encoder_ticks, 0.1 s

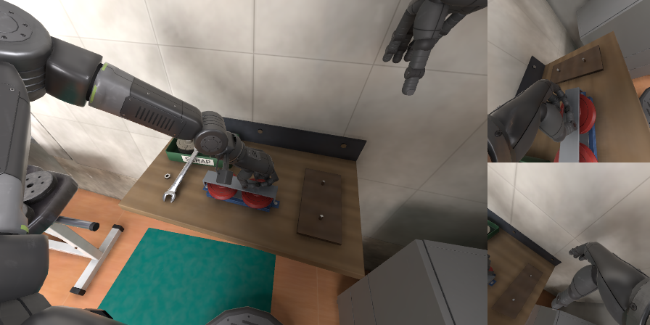R joints 116 36 -74 99 -99 100 -120, 472 -160 1264, 0 0 -100, 100 0 0, 96, tips 15 -12 123, 21 106 124, 4 106 125, -13 107 122, -28 104 102. L joints 117 32 -138 111 103 -15 -2, 426 53 942, 1 1 -100, -39 92 0, 5, tips 18 -32 106, 18 -60 107, 6 -45 63, -10 -42 56, -22 -42 51. Torso joints 322. Base. Head 14 46. Camera 80 -2 1415, 66 18 -73, 24 -97 -2
3366,2463,1206,3175,920,3190,681,96,15,-12,123,21,106,124,4,106,125,-13,107,122,-28,104,102,3381,2413,482,3315,3219,1880,2020,5,18,-32,106,18,-60,107,6,-45,63,-10,-42,56,-22,-42,51,322,0,0,2048,2207,2571

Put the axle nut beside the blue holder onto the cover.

3368,2465,1207,3174,922,3191,679,96,15,-12,123,21,106,124,4,106,125,-13,107,122,-28,104,102,3247,2485,671,3256,3345,1700,1713,0,18,-37,104,19,-54,105,6,-44,63,-10,-42,56,-22,-42,51,321,0,0,2048,2207,2570
